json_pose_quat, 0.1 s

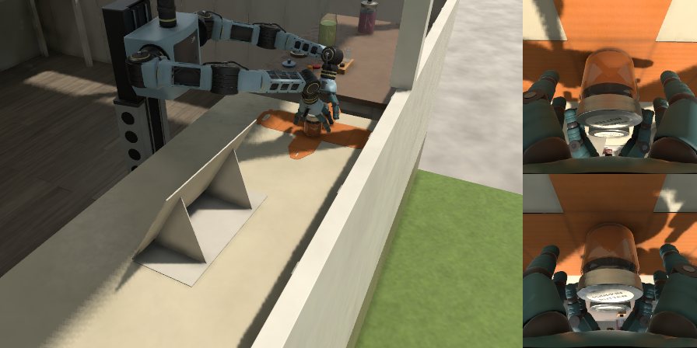R 584 74 50, 6 42 -91, -99 12 0, 112, tips 18 -66 131, 19 65 131, -19 66 132, -19 -65 131. L 594 155 50, -5 -42 -91, 99 -12 0, 112, tips 19 66 131, 19 -66 131, -19 -66 131, -19 66 131. Base. Camera 857 -1457 905, -24 78 -58, 95 30 1
{"right": {"position": [0.584, 0.074, 0.050], "rotation": [0.162, -0.648, 0.731, 0.141], "gripper": 0.112, "thumb": [0.018, -0.066, 0.131], "index": [0.019, 0.065, 0.131], "middle": [-0.019, 0.066, 0.132], "ring": [-0.019, -0.065, 0.131]}, "left": {"position": [0.594, 0.155, 0.050], "rotation": [0.144, 0.731, 0.646, -0.163], "gripper": 0.112, "thumb": [0.019, 0.066, 0.131], "index": [0.019, -0.066, 0.131], "middle": [-0.019, -0.066, 0.131], "ring": [-0.019, 0.066, 0.131]}, "base": [0.000, 0.000, 0.000]}

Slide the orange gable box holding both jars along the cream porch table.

{"right": {"position": [0.582, 0.062, 0.045], "gripper": 0.104, "thumb": [0.019, -0.061, 0.131], "index": [0.019, 0.060, 0.131], "middle": [-0.019, 0.061, 0.131], "ring": [-0.019, -0.060, 0.131]}, "left": {"position": [0.596, 0.166, 0.045], "gripper": 0.104, "thumb": [0.019, 0.061, 0.131], "index": [0.019, -0.060, 0.131], "middle": [-0.019, -0.061, 0.131], "ring": [-0.019, 0.061, 0.131]}}
